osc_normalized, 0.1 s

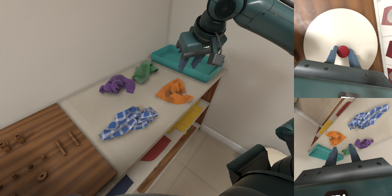R 407 -342 1212, 41 -13 -90, 19 98 -5, 36. L 314 781 882, 5 30 -95, 99 -17 0, 35. Base. Camera 104 -38 1431, 67 -34 -66, -46 -89 0

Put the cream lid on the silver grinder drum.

[0.000, 0.000, 0.000, 0.000, 0.000, 0.000, 0.35, -0.004, 0.001, 0.012, 0.000, 0.000, 0.000, 0.99, 0.000, 0.000, 0.000]
